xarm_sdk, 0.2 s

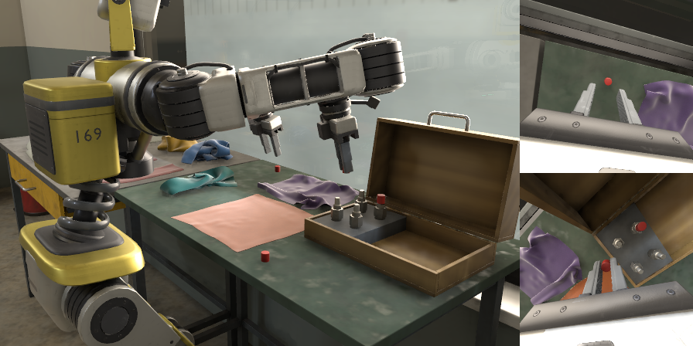R 489 -156 903, 19 -10 -98, -45 -89 0, 16. L 640 290 832, 31 1 -95, 0 -100 -1, 40. Base. Camera -343 -896 1207, 59 76 -28, 78 -62 -1
right.set_servo_cartesian([488.8, -156.3, 902.5, -179.9, -12.4, -27.0])
right.set_gripper_position(123)
left.set_servo_cartesian([640.1, 290.3, 831.9, -179.5, -18.1, -0.4])
left.set_gripper_position(305)
base.move(0.0, 0.0, 0.0)

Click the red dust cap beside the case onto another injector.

right.set_servo_cartesian([488.4, -165.7, 901.5, -179.9, -12.4, -19.0])
right.set_gripper_position(0)
left.set_servo_cartesian([639.9, 290.5, 832.2, -179.5, -18.1, -0.4])
base.move(-0.1, 0.0, 0.0)
